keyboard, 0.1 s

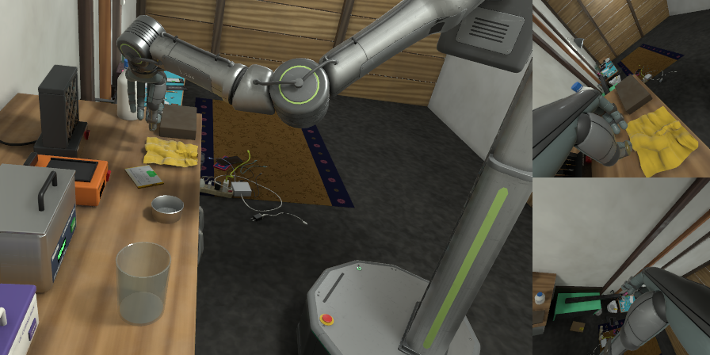R 52 -361 1465, 0 100 0, -87 0 50, 114, tips 18 -13 147, 25 124 148, 5 125 149, -15 125 145, -33 123 122. L -192 475 1020, 0 100 0, 10 0 -99, 22, tips 18 -36 148, 25 -76 149, 5 -76 149, -15 -76 145, -32 -79 130. Camera 1365, 8 50 86, 99 -17 0

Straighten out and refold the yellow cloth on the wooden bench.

L> d7 f7 w1 e1 z5 thumb 0 3 0 index 0 -4 1 middle 0 -4 0 ring 0 -4 0 little 1 -5 0
